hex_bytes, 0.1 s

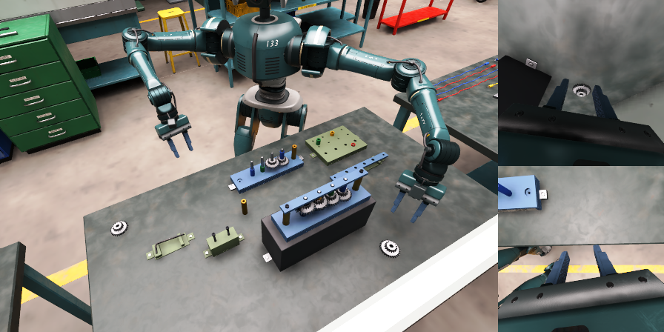R -280 662 730, 20 94 -27, -79 0 -61, 46. L 424 704 459, -23 94 -26, 74 -1 -67, 46. Base. Camera 779, -4 72 69, 100 6 0

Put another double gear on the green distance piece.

8008008008008008009527138258A880A7C67D694E800800800
